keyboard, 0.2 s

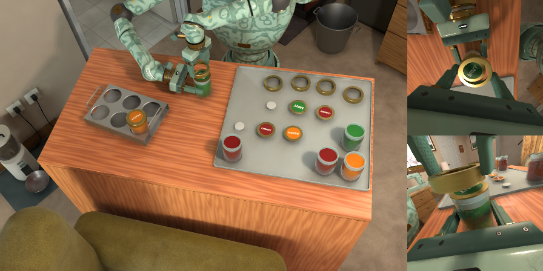R -112 1246 1055, 95 14 -28, -28 -1 -96, 67. L -118 1163 1066, 0 100 1, 64 -1 77, 74. Base. Camera 1297, -7 84 55, 100 9 0

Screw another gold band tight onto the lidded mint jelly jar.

R> x11 L> a3 s1 q2 x9
